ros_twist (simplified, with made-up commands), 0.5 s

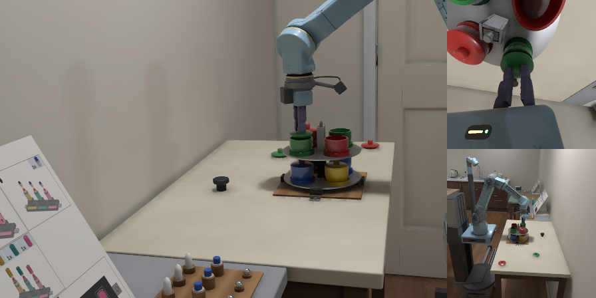R 497 -111 1013, -1 0 -100, -50 87 0, 13. Base. Camera 265 1160 1287, 31 -92 -24, -95 -30 -6

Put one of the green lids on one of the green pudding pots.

twist: {linear: {x: 0.000, y: 0.000, z: -0.018}, angular: {x: 0.00, y: 0.00, z: 0.00}}
gripper: {position: 0.000}
cmd_vel: {linear: {x: 0.000, y: 0.000}, angular: {z: 0.000}}
